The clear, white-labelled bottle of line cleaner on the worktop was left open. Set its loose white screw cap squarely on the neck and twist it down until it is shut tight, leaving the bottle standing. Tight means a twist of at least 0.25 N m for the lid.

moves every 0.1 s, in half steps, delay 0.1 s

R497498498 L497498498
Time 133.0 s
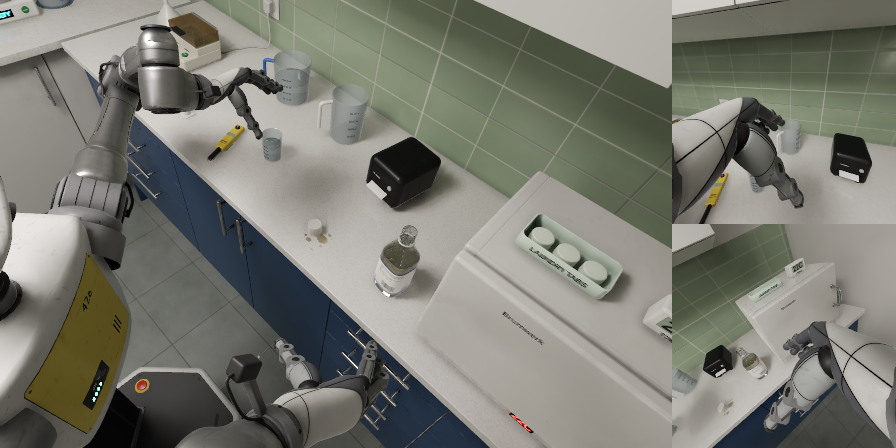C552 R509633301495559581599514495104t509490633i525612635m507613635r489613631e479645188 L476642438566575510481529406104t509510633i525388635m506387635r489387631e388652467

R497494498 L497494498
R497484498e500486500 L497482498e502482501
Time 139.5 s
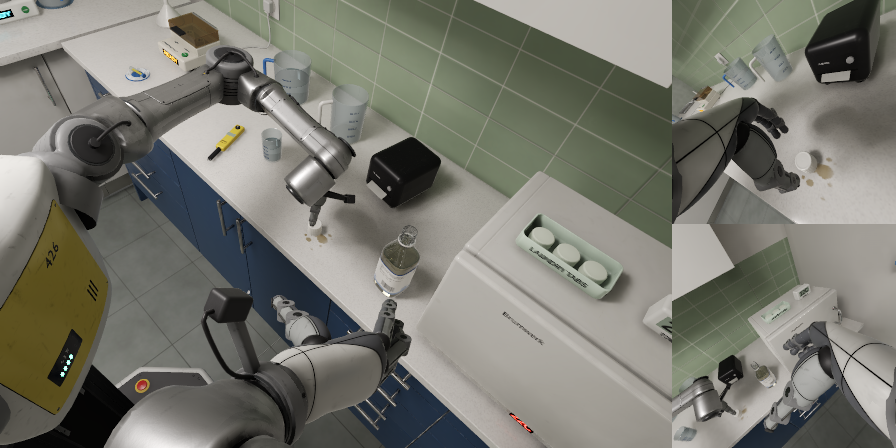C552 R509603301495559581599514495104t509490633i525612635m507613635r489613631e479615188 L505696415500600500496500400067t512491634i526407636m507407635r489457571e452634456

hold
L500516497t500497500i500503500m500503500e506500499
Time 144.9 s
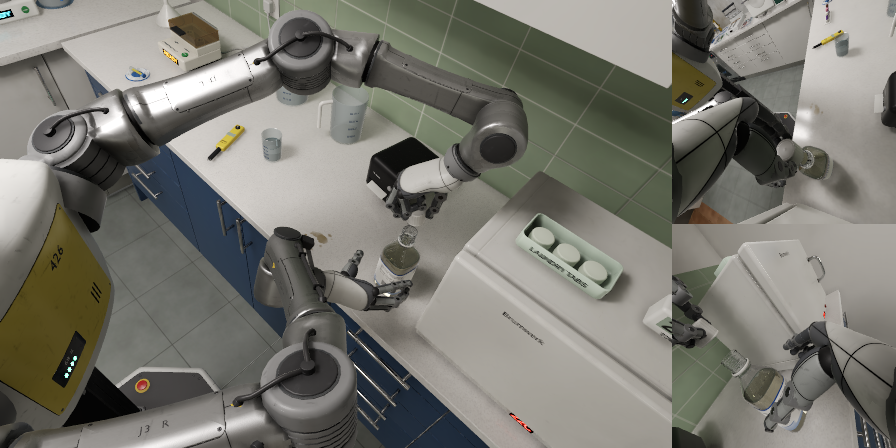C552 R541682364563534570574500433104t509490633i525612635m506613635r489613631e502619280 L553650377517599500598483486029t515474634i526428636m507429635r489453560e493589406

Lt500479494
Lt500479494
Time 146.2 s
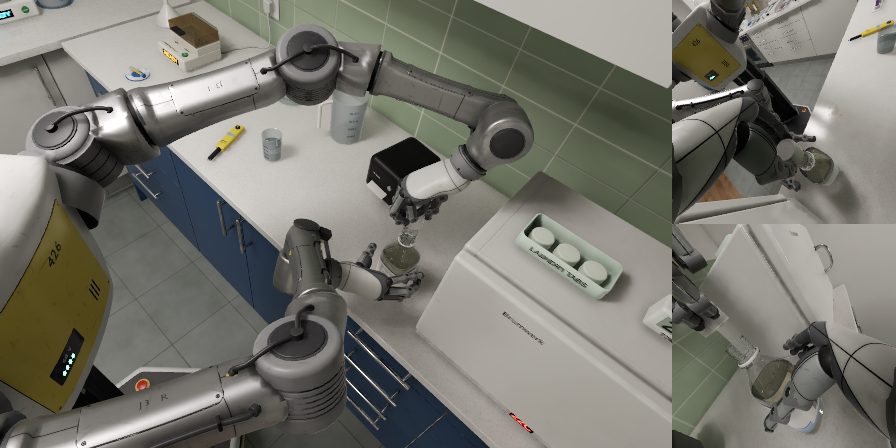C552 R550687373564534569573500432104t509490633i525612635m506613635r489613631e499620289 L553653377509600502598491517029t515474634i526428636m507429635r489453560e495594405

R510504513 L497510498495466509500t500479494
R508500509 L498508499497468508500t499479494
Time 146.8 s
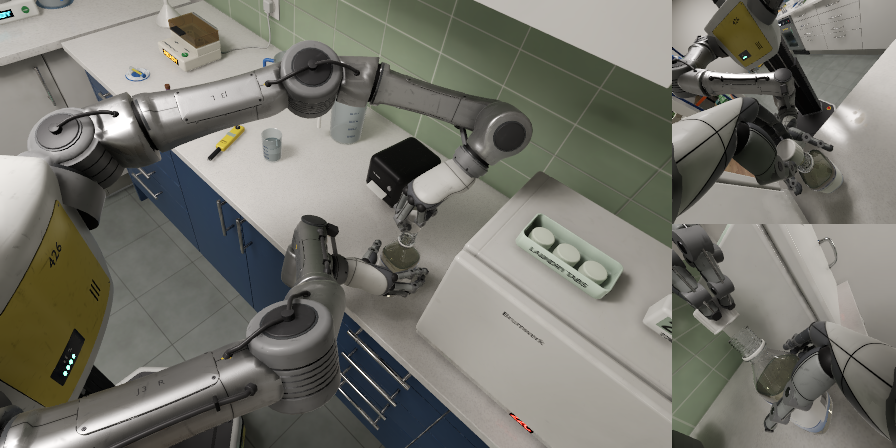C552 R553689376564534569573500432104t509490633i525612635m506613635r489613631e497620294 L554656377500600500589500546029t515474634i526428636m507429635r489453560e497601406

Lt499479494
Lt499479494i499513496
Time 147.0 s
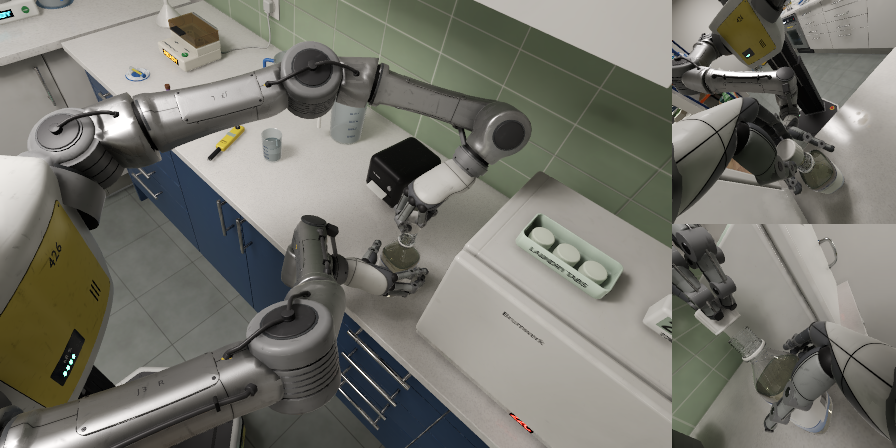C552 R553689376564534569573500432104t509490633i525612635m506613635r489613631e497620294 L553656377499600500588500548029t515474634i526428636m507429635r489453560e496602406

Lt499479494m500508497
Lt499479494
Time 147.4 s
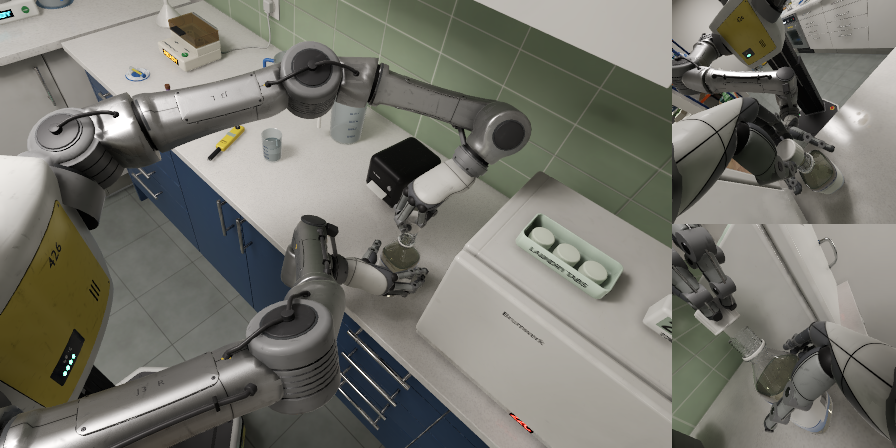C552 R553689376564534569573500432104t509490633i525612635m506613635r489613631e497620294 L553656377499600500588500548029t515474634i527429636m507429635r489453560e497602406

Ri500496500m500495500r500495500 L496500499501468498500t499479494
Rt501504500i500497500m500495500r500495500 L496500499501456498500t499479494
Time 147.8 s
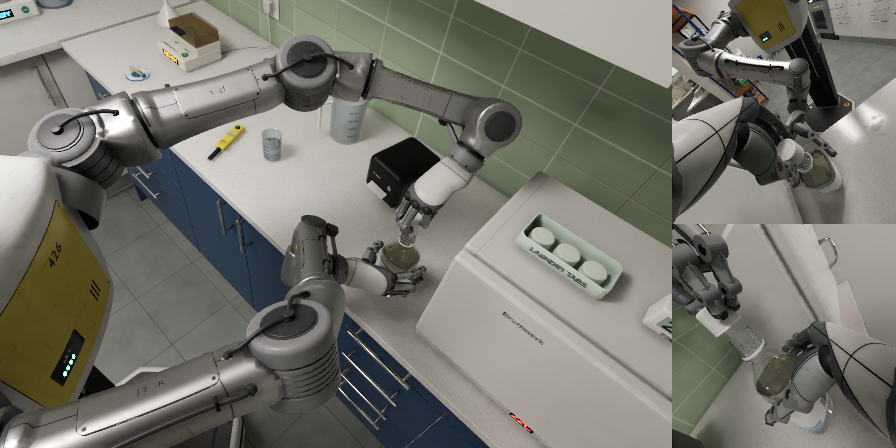C552 R553689376564534569573500432093t510496634i525606636m506605635r489606631e497620294 L554657377500600501573500568029t515474634i527429635m507429635r489453560e494602412

Rt501503500m500495500r500495500 L497500498498446499500t499479494
Rt501503500i500497500m500495500r500495500 L497500498498446499500t499479494
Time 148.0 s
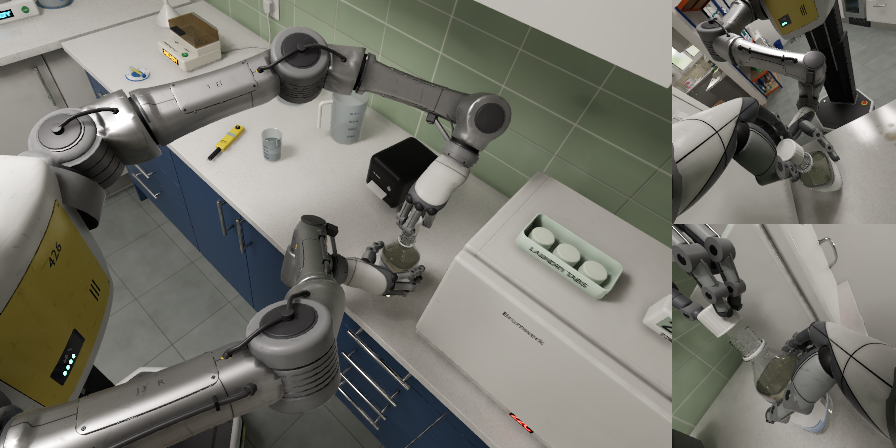C552 R553689377564534569573500432088t510498634i525603636m506602635r489603631e497620294 L554657377500600501559500581029t515474634i527429635m507429635r489453560e491602417

Rt501503500i500496500m500495500r500495500 L497500498498450499500t499479494
Rt501503500m500495500r500495500 L497498498498460499500t500479494e477492530
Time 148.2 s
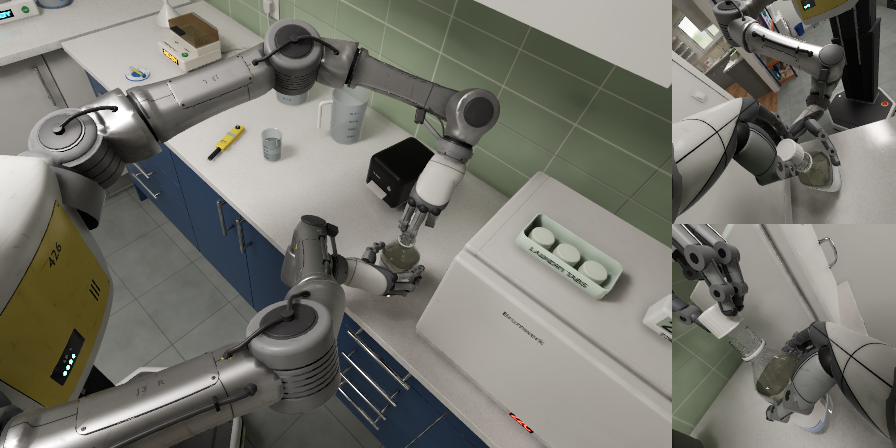C552 R553689376564534569573500432083t510501634i525602636m506599635r489599631e497620294 L553657377500600501542500591029t515474634i527429635m507429635r489453560e488601422

Rt501503500i500497500m500495500r500495500 L497498498498472499500t500479494
Rt501503500i500496500m500495500r500495500 Lt500479494
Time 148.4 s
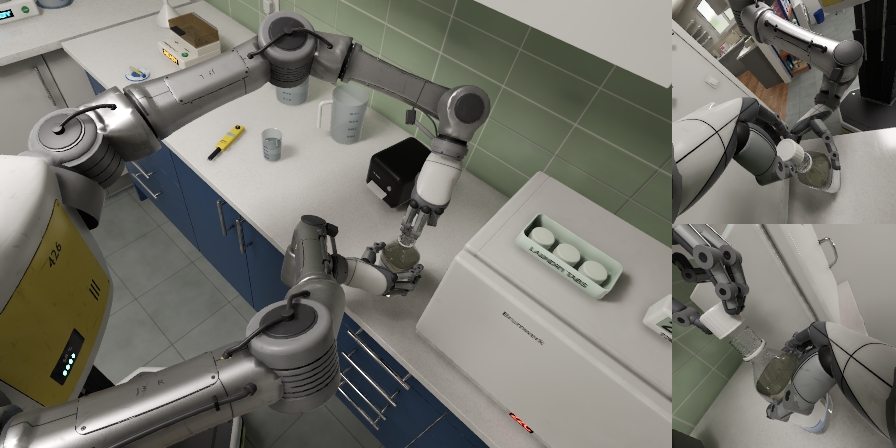C552 R553689376564534569573500432078t511503634i525599636m506596635r489596631e497620294 L553657377500600501530500595029t515474634i527429635m507429635r489453560e485600426

Rt501504500m500499500r500495500 Lt500479494
Ri500497500r500495500 Lt500479494
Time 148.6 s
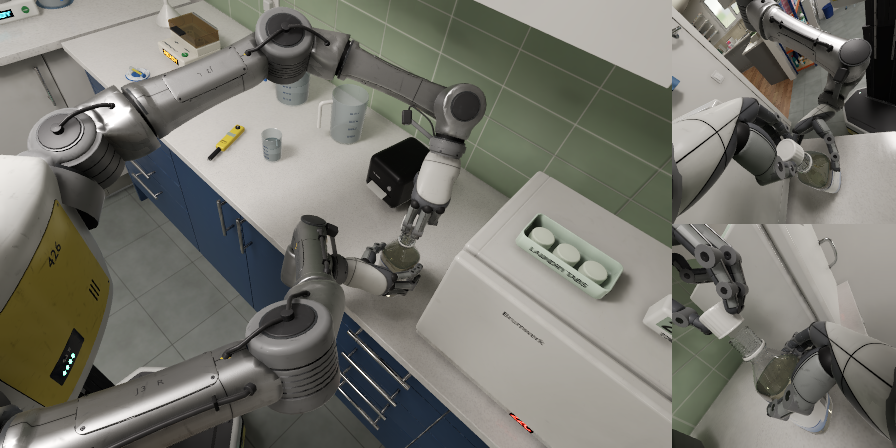C552 R553689376564534569573500432075t511504634i525596636m506594635r489593631e497620294 L553657377500600500527500596029t515474634i527429635m507429635r489453560e484599428

Rt500499500i500496500m500501500r500495500 Lt500479494
Rr500501500 Lt500479494
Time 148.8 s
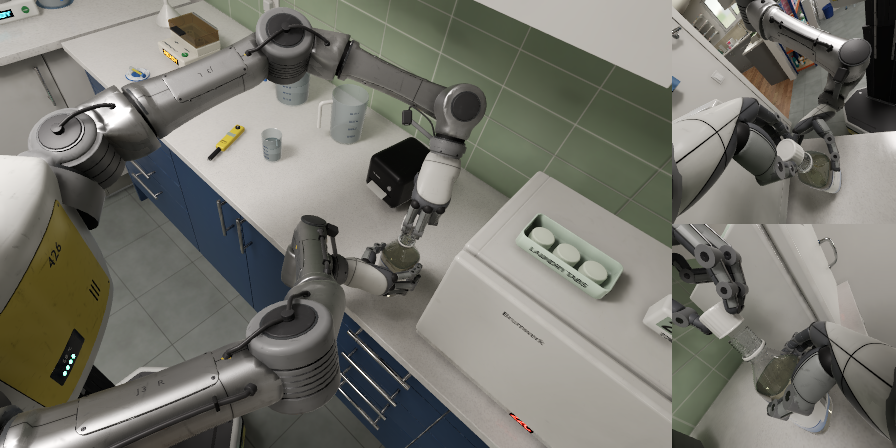C552 R553689376564534569573500432074t511504634i525595636m506595635r489591631e497620294 L554657377500600500527500596029t515474634i527429635m507429635r489453560e484599428

Rt500502500i500501500m500499500r499500500 Lt500479494
R496496499t501511500i500497500m500497500r500499500 Lt500479494
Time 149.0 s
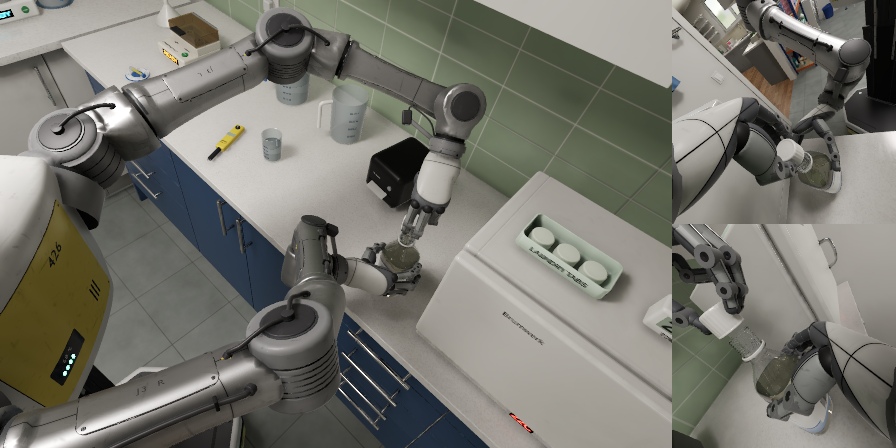C552 R553689376564534569573500432075t511503634i525594636m506595635r489592631e497620294 L554657377500600500527500596029t515474634i527429635m507429635r489453560e484599428

Rt501519500i500492500m500495500r500498500 Lt500479494
Rt501523499i499487500m500493499r500496500 Lt500479494
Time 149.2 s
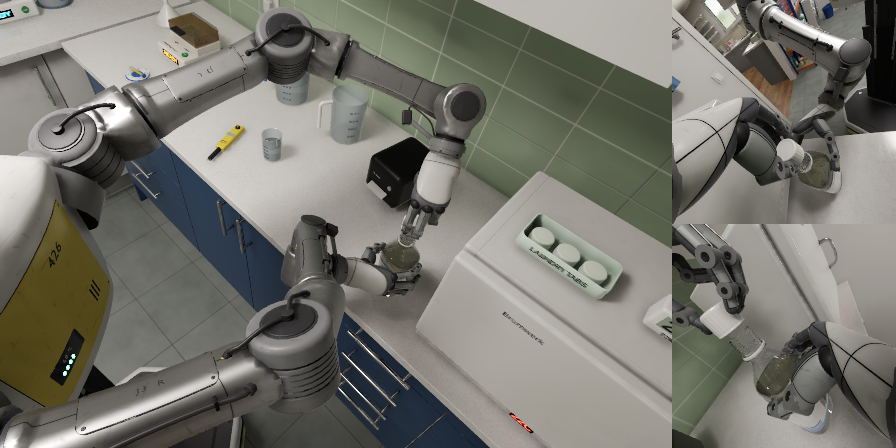C552 R552689377564534569573500432072t511506634i525594636m506594635r489592631e497620294 L554657377500600500527500596029t515474634i527429635m507429635r489453560e484599428

Rt500521499 Lt500479494
Rt501521498i499487499m500491499 Lt500479494
Rt500521498m500492499r500496500 L497498498500498500500t500479494
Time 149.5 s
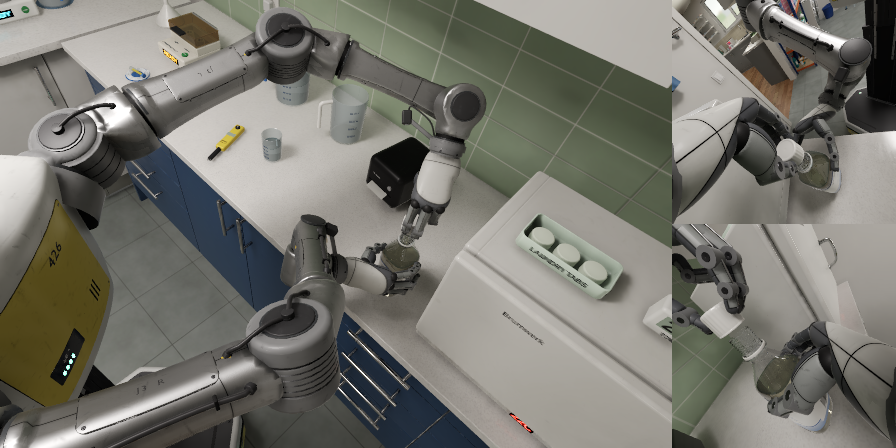C552 R552689377564534569573500432069t512508634i525593636m506593635r488591631e497620294 L554657377500600500527500596029t515474634i527429635m507429635r489453560e484599428

Rt500521498r500496500 L498502496500494500500t500479494
Rt500522498 L500506497500488500500t500479494
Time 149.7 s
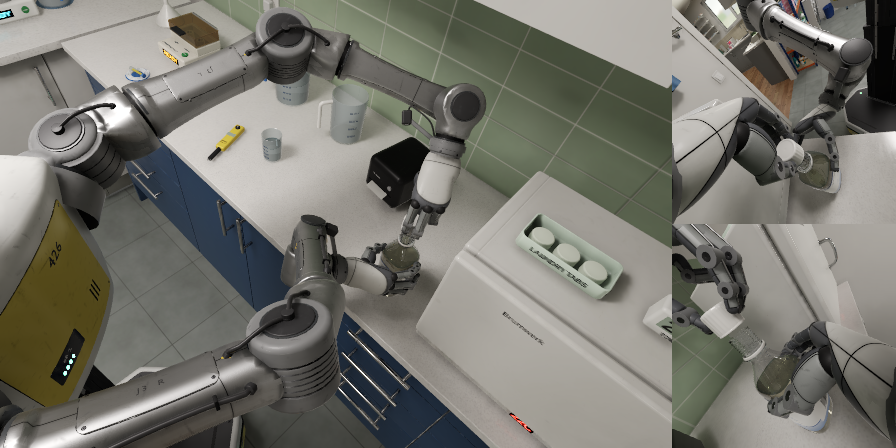C552 R553689377564534569573500432068t512507634i525592636m506592635r488590631e497620294 L554658377500600500526500597029t515474634i527429635m507429635r489453560e484599428

Rt500522498r500496500 L500508497500480500500t500479494
Rt500522498 L497506498501474498500t500479494
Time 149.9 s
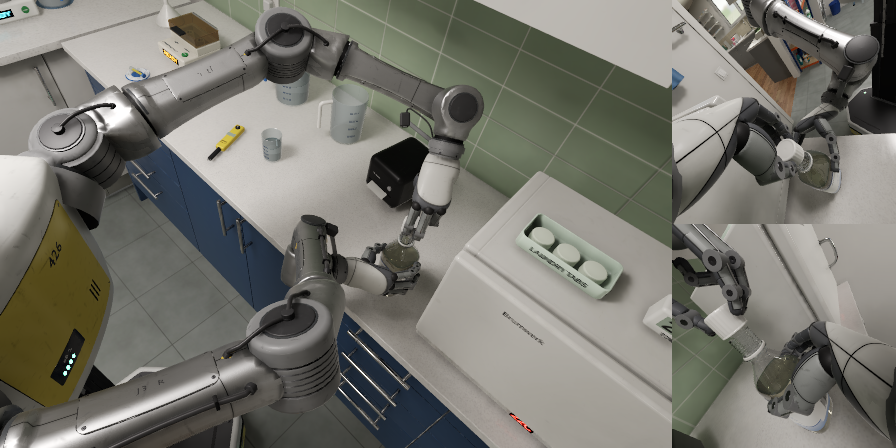C552 R553689377564534569573500432068t512508634i525592635m506592635r488590632e497620294 L554659377499600500521500598029t515474634i527429635m507429635r489453560e483599429

Rt500522498 L495506496501468498500t500479494
Rt500522498 L497506498498464499500t500479494
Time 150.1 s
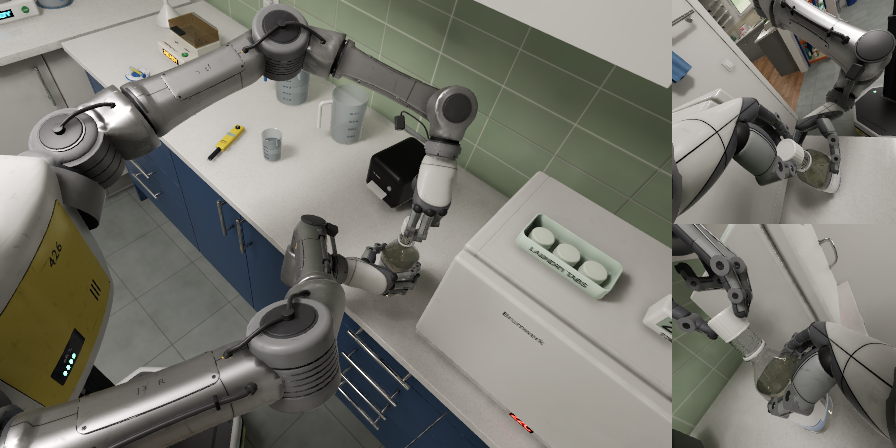C552 R553689377564534569573500432068t512508634i525592635m506592635r488590632e497620294 L554660377500600500511500599029t515474634i527429635m507429635r489453560e482599430

Rt500522498 L497508498498464499500t500479494
Rt500521498 L497508498498468499500t500479494
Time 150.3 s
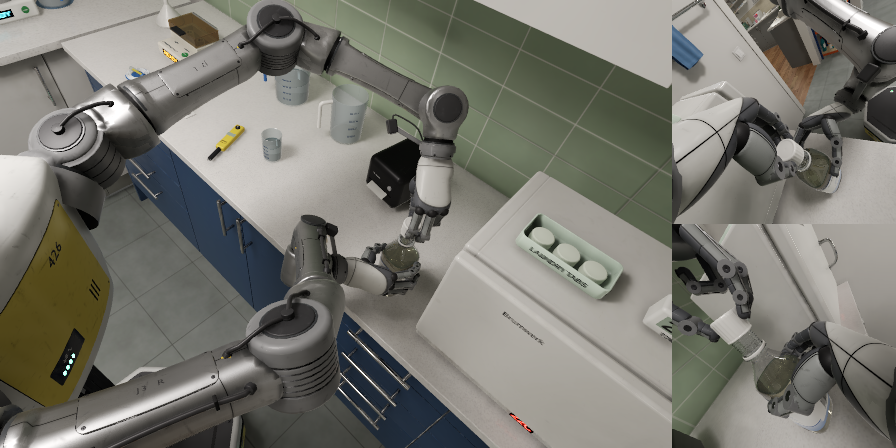C552 R552689377564534569573500432068t512508634i525592635m506592635r488590632e497620294 L554661377500600500498500600029t515474634i527429635m507429635r489453560e479598433

Rt499521498 L497502498498480499500t500479494
Rt499521498 Lt500479495i497512497
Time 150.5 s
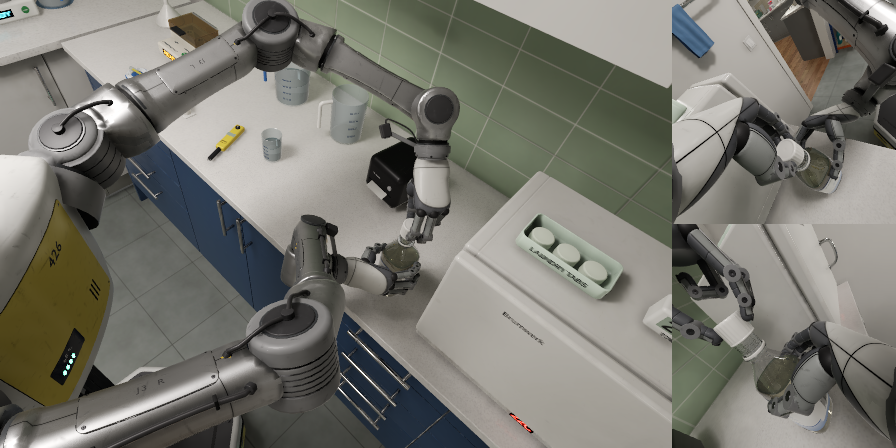C552 R552689377564534569573500432068t512508634i525592635m506592635r488590632e497620294 L554662377500600500487500599029t515474634i527429635m507429635r489453560e477598435

Rt499522498 Lt501479495
Rt499522498m500494499r501496499 Lt501479494
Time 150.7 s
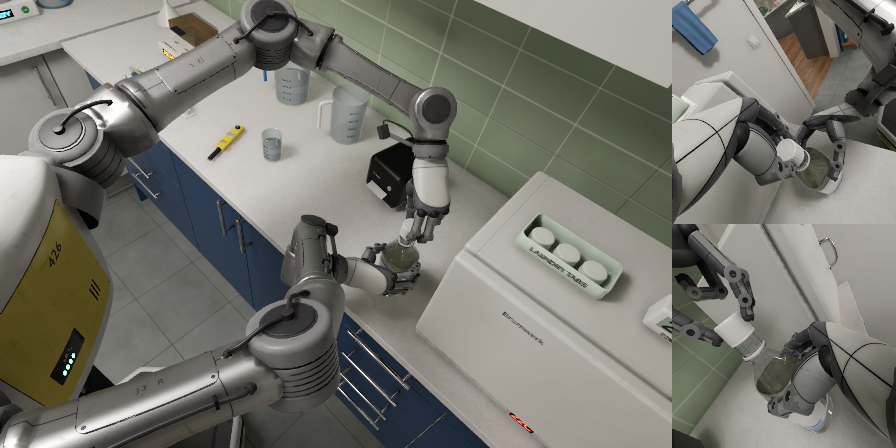C552 R553689377564534569573500432068t512508634i525592635m506592635r488590632e497620294 L554662377500600499486501599029t515474634i526428636m507429635r489453560e476598436

Rt499526497i499486499m500492499r501495499 L497498498t501475493i498515496m499510497
Rt500535495i499481499m500490499r500494499 L497506498t502467489i497519494m499514495
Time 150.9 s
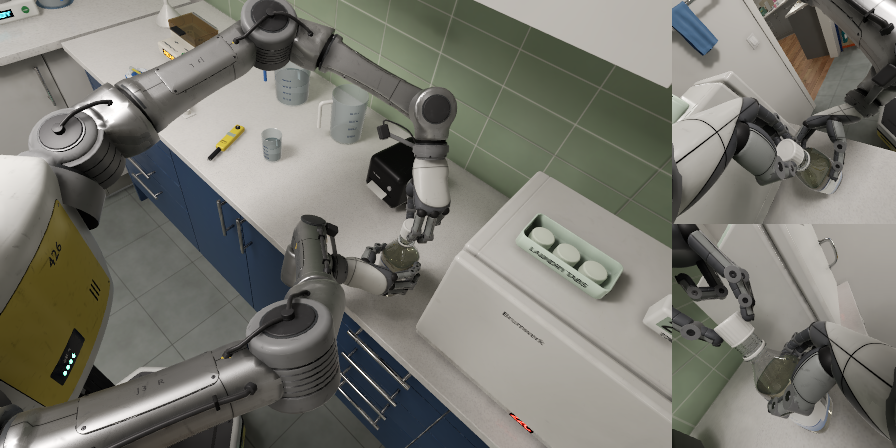C552 R553689377564534569573500432068t512508634i525592635m506592635r489590631e497620294 L554662377500600499486501599029t515474634i526428636m507429635r489453560e476598436

Rt500536494i499481498m500489498 L497514498t502466488i497519493m499515494
Rt501538493i499478497m500487498 L497516498t503464488i497521493m499516494
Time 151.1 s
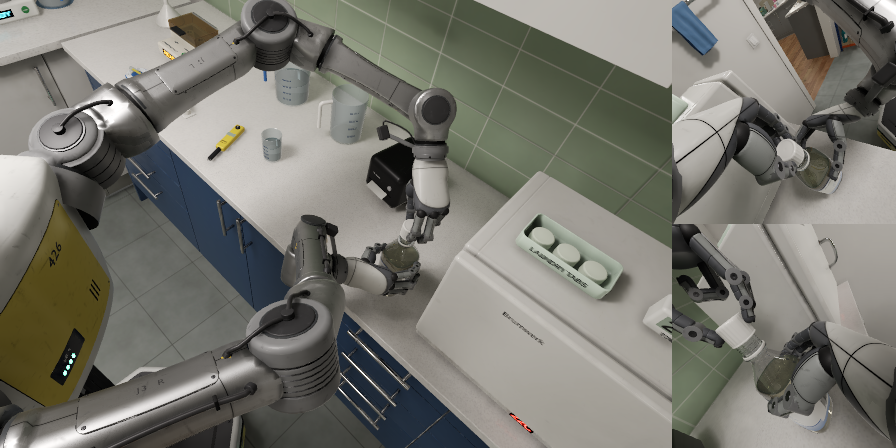C552 R552689377564534569573500432067t512508634i525591636m506592635r489590631e497620294 L554663377500600499486501599029t515474634i526429636m507430635r489453560e476598436

Rt501538493r500494500 L497514498t503464487
Rt501538493 L495510496t503464487m500515494
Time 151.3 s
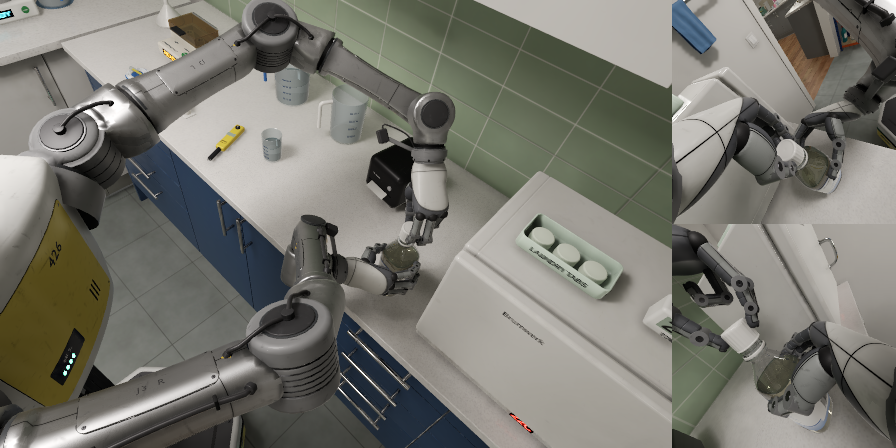C552 R552689377564534569573500432066t512508634i525591636m506591635r489590631e497620294 L554665377500600499486501599028t515474634i526429636m506430635r489453560e476599436

Rt501538493 L495506496503502500500t503464487
Rt500538493 L496502495503520500500t503464487
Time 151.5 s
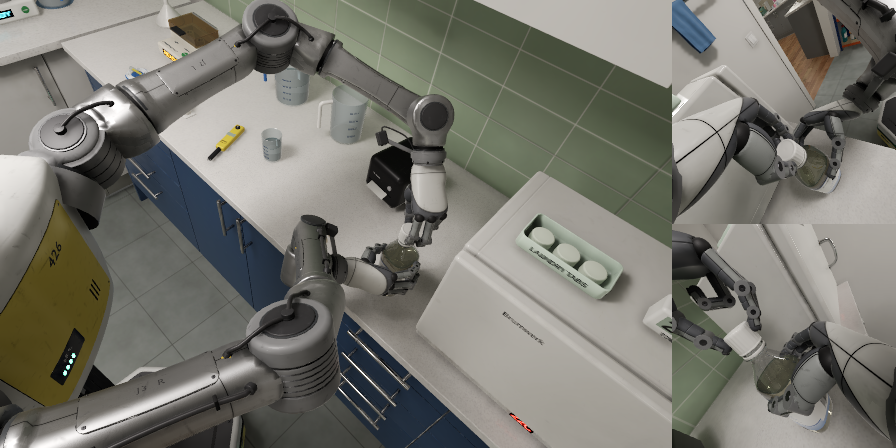C552 R552689376564534569573500432066t512509634i525591635m506591635r489589631e497620294 L554666377500600499486501599028t515474634i526429636m506431635r489453560e476600437

Rt500538493 L498502496500544500500t503464487m500514494
Rt500538493r501494499 L498504496500574500500t503464487
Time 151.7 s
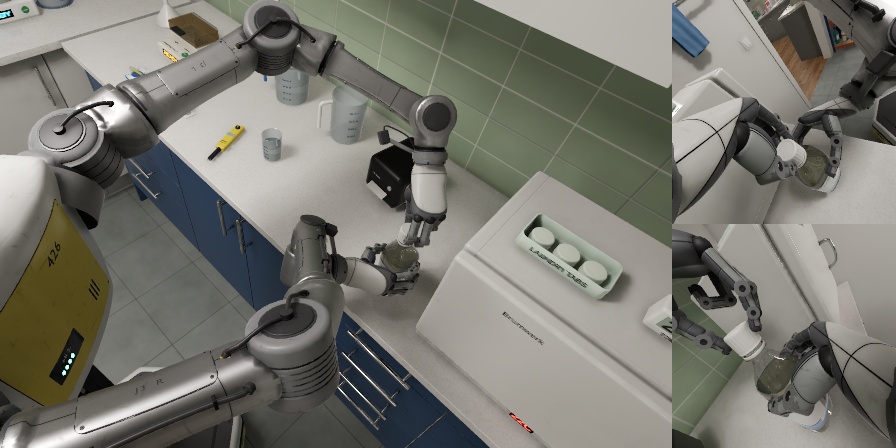C552 R552689376564534569573500432066t512509634i525591635m506591635r489589631e497620294 L554665377501600500495500600028t514474634i527429636m507431635r489453560e477600435

Rt500538493 L497504498502596501500t503464487
Rt500538493 L495502496502606501500t503464487
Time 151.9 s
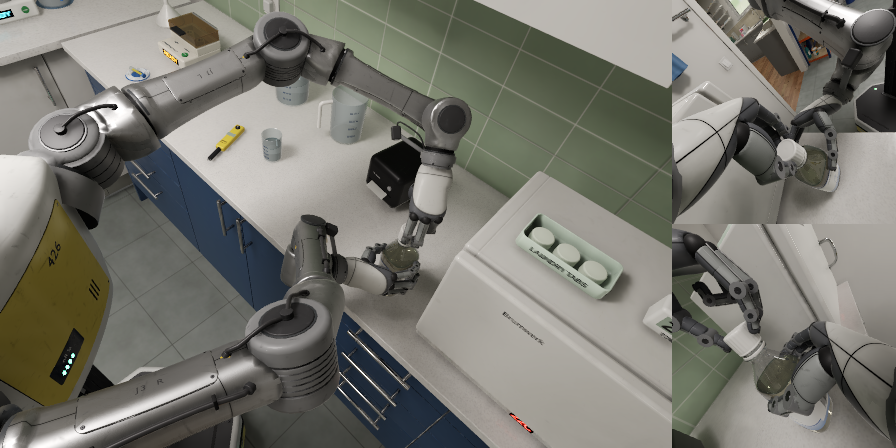C552 R552689377564534569573500432066t512509634i525591635m506591635r489589631e497620294 L554666377501600499524501597028t515474634i527429636m507431635r489453560e482603431

Rt500538493 L496504495502606501500t503464487
Rt500538493 L495504496504606501500t503464487
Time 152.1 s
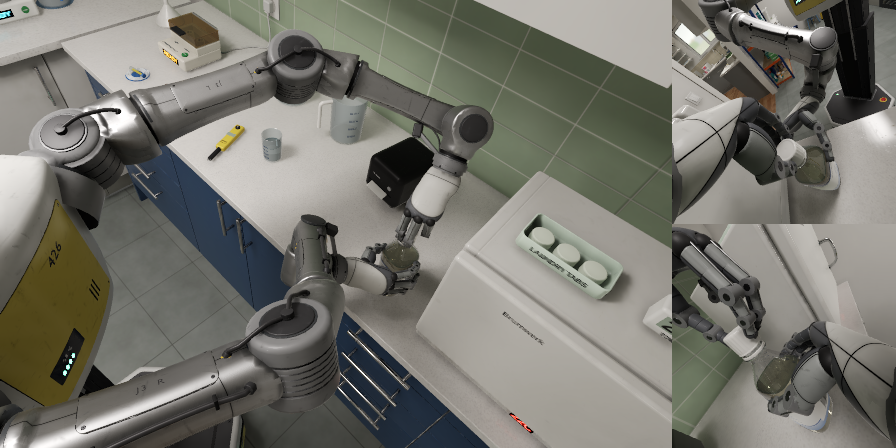C552 R553689377564534569573500432066t512509634i525591635m507591635r489589631e497620294 L554666377501600498558501582028t515474634i527429636m507431635r489453560e489606422

Rt500538493 L495502496504608501500t503464487
R497496498t500538493 L495502496504608501500t503464487
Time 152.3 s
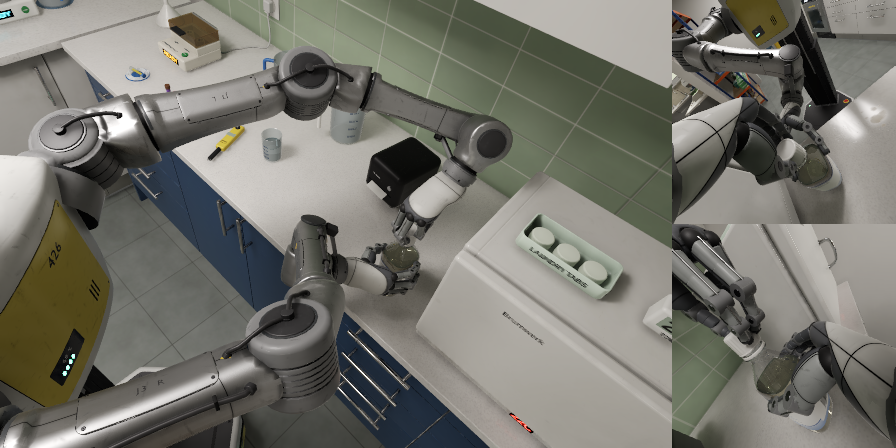C552 R553689377564534569573500432066t512509634i525591635m507591635r489589631e497620294 L554666377501600499584500555028t515474634i527429636m507430635r489453560e495607412

Rt500538493 L495504496504608501500t503464487e530480409
Rt500538493 L494502498503608500500t503464487
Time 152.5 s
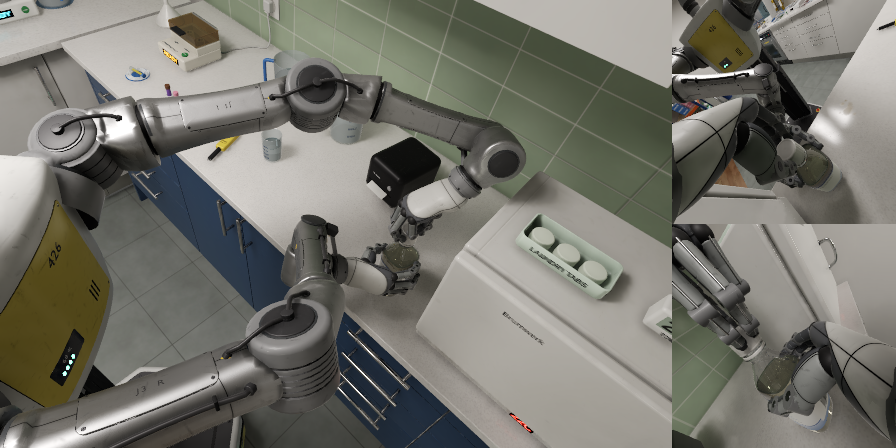C552 R553689377564534569573500432066t512509634i525591635m507591635r489589631e497620294 L554666377500600499598500519028t515474634i527429636m507430635r489453560e499607403

Rt500538493 L496502499503608500500t503464487
Rt500538493 L497502500503608500500t503464487
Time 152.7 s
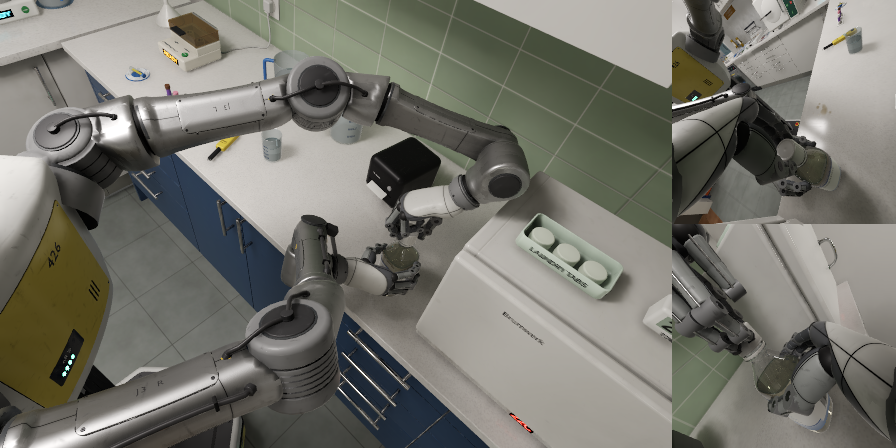C552 R553689376564534569573500432066t512509634i525591635m506591635r489589631e497620294 L553666377500600499598500481028t515474634i527429636m507430635r489453560e500602397

Rt500538493 L498502499503608500500t503464487
Rt500538493 L498502499503608500500t503464487e486444495
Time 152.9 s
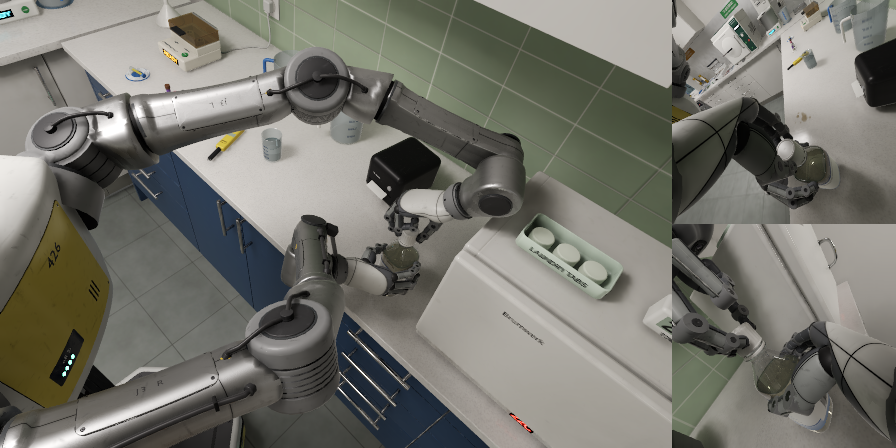C552 R553689376564534569573500432066t512509634i525591635m506591635r489589631e497620294 L553666377500600499584500446028t515474634i527429636m507430635r489453560e499597395

Rt500537493 L498502499503608500500t503464487
Rt500537493 L498502499501608498500t503464487
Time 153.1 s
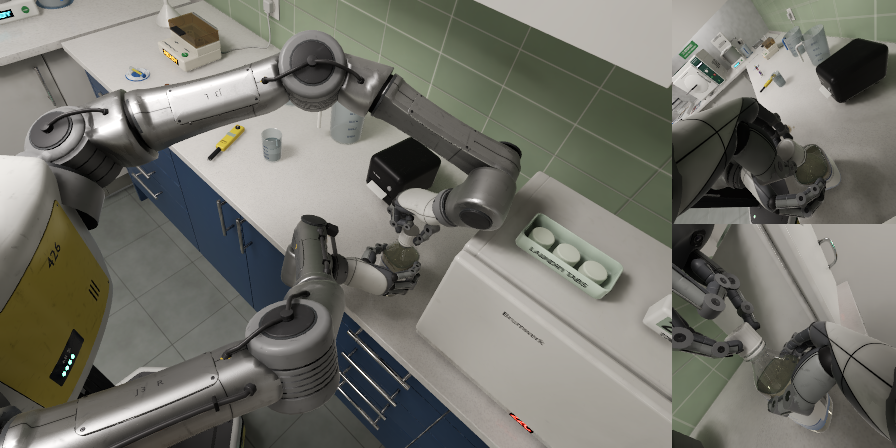C552 R553689376564534569573500432066t512509634i525591635m506591635r489589631e497620294 L553666377500600500558500418028t515474634i527429636m507430635r489453560e498591395

Rt499537493 L498502499500608500500t503464487
Rt499537493 L498504499500608500500t503464487
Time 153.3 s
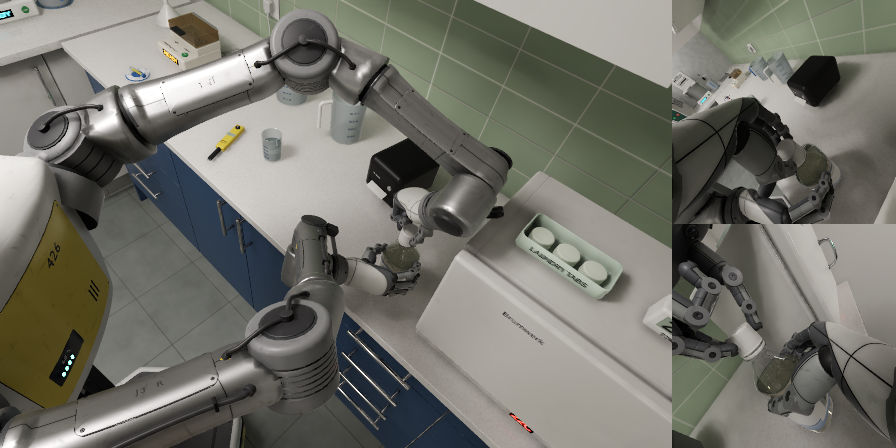C552 R553689376564534569573500432066t512509634i525591635m506591635r489589631e497620294 L553666378500600500524500403028t515474634i527429636m507430635r489453560e495585398

Rt499537493 L500502497500608500500t503464487
Rt499537493 L500502497500608500500t503464487e459470559
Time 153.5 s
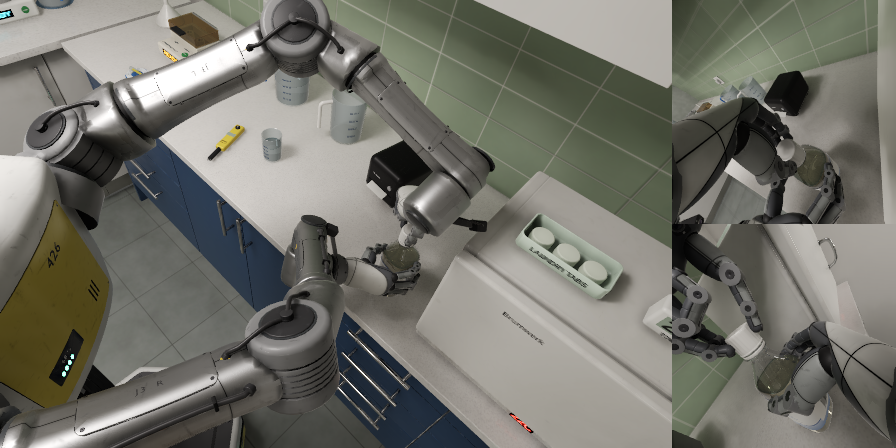C552 R553689376564534569573500432066t512509634i525591635m506591635r489590631e497620294 L553666378500600500485500401028t515474634i527429636m507430635r489453560e491580403

Rt499537493 L500504497500608500500t503464487
Rt499537493 L498504496498608499500t503464487
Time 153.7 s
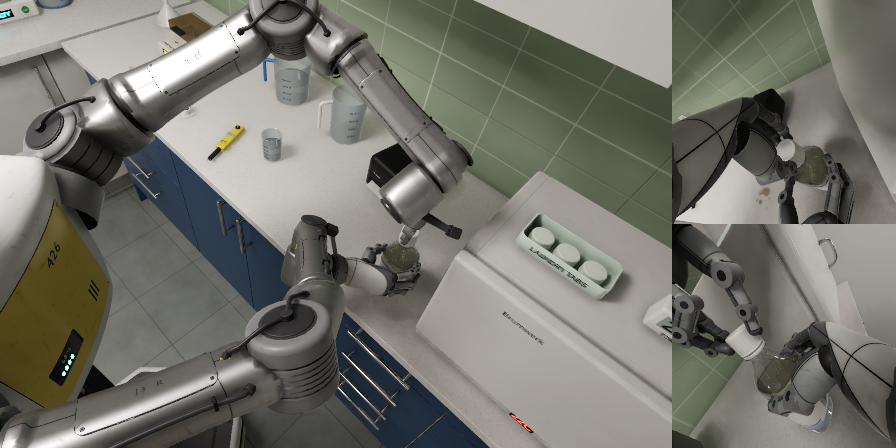C552 R553689376564534569573500432066t512509634i525591635m506591635r489590631e497620294 L554666378499600501449500414028t515474634i527429636m507430635r489453560e487576409

Rt499537493 L498504496498606499500t503464487
Rt499537493 L498504496498600499500t503464487
